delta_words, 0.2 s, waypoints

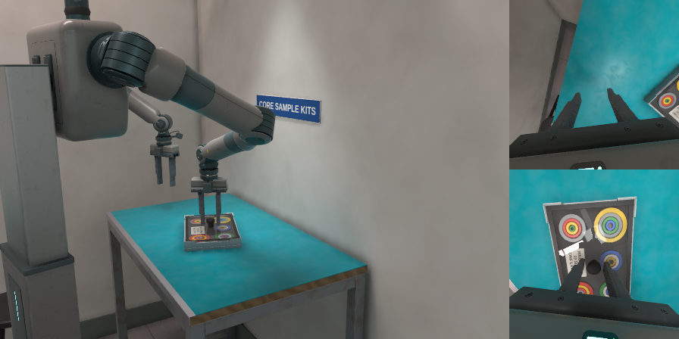R -169 559 1589, 0 100 0, 100 0 -6, 46. L -388 484 1890, 0 100 0, 84 0 -55, 64. Camera 612, 0 22 98, 100 1 0

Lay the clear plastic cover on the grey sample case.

R up 10 tipaway 0 open 40 L right 0
